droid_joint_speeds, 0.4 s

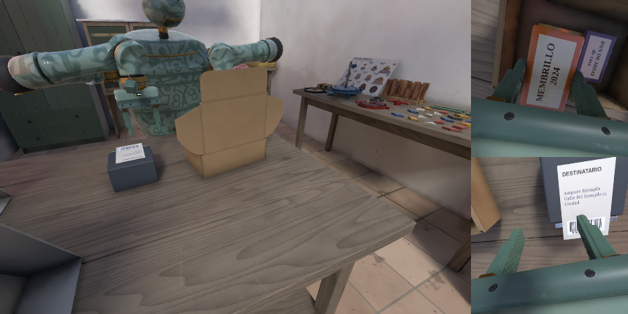R joints 109 50 -81 122 132 -120 114, 481 -205 133, 9 -1 -100, -4 -100 1, 68. L joints 116 25 -95 107 115 -101 111, 541 65 119, 25 -2 -97, -5 -100 1, 58. Torso joints 170. Base. Camera 1139 -308 365, -73 48 -48, 55 83 -1

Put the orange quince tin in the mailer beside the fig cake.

[0.00, 0.00, 0.00, 0.00, 0.00, 0.00, 0.00, 0.38, -0.34, -0.07, -0.06, -0.24, -0.42, 0.20, -0.20, 0.53, 0.000, 0.000, 0.000, 0.000]
